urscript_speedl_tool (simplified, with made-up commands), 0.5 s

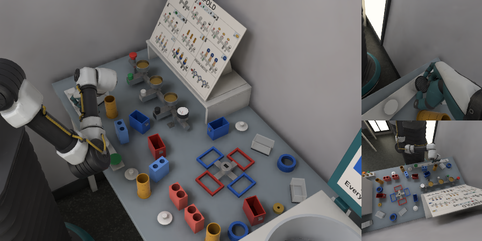R -349 1140 1075, 0 100 0, -87 0 50, 26, tips 16 19 107, 16 76 108, 6 44 68, -10 40 61, -21 39 55. Base. Camera 1186, 0 74 67, 100 0 0

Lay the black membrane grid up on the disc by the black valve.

speedl(in_tool([-0.089, -0.130, -0.118, 0.00, 0.00, 0.00]), a=5)
rq_move(225)
set_thumb([0.000, 0.000, 0.000])
set_index([0.000, 0.000, 0.000])
set_middle([0.000, 0.000, -0.005])
set_ring([0.000, 0.001, -0.002])
set_little([-0.001, 0.002, -0.005])
set_base([0.000, 0.000, 0.000])
